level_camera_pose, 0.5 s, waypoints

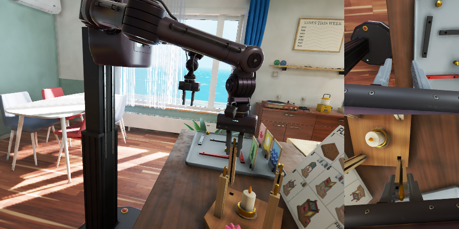R 211 252 566, 5 100 -2, -89 5 45, 20. L 103 205 1079, 0 100 -1, 94 0 -34, 36. Base. Camera 422, 2 25 97, 100 -7 0
R553563391505600498411505545020 L526551520500600499594500466036 B500500500

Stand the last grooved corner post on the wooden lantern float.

R556567389500600500417500555009 L526551520500600500594500466036
